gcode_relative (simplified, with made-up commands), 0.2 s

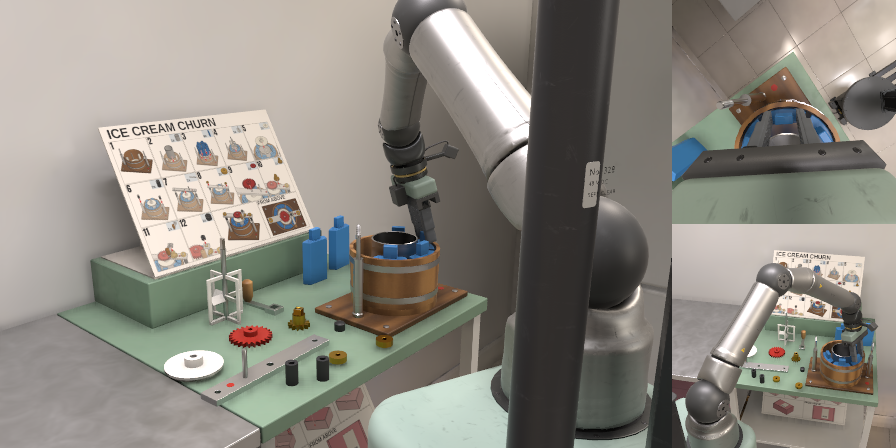R 622 -211 142, -4 -27 -96, -99 15 0, 34. Base. Camera -409 505 512, 86 -43 -27, -45 -89 -1

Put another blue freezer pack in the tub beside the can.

G91 G1 X7.3 Y5.4 Z21.6 A0.5 B0.3 C3.0 S34.2
